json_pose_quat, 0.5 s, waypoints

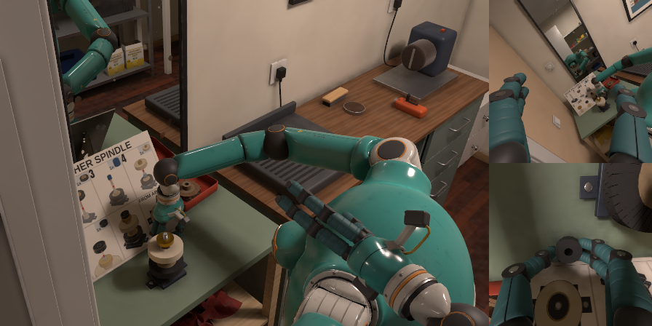R 546 -90 24, 0 0 -100, 27 96 0, 30, tips 0 -28 145, 12 20 147, -12 18 146. L 51 248 616, 86 -51 -1, -41 -68 -61, 126, tips 0 75 145, 12 -74 147, -12 -74 147. Base. Camera -81 789 1085, 34 -73 -59, -88 -46 6
{"right": {"position": [0.546, -0.090, 0.024], "rotation": [0.002, -0.138, -0.990, -0.002], "gripper": 0.030, "thumb": [0.000, -0.028, 0.145], "index": [0.012, 0.020, 0.147], "middle": [-0.012, 0.018, 0.146]}, "left": {"position": [0.051, 0.248, 0.616], "rotation": [0.043, -0.589, 0.397, -0.702], "gripper": 0.126, "thumb": [0.000, 0.075, 0.145], "index": [0.012, -0.074, 0.147], "middle": [-0.012, -0.074, 0.147]}, "base": [0.000, 0.000, 0.000]}

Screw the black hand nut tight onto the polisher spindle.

{"right": {"position": [0.545, -0.089, 0.091], "rotation": [0.000, 0.145, -0.989, 0.002], "gripper": 0.015, "thumb": [0.000, -0.015, 0.141], "index": [0.012, 0.009, 0.143], "middle": [-0.012, 0.010, 0.143]}}
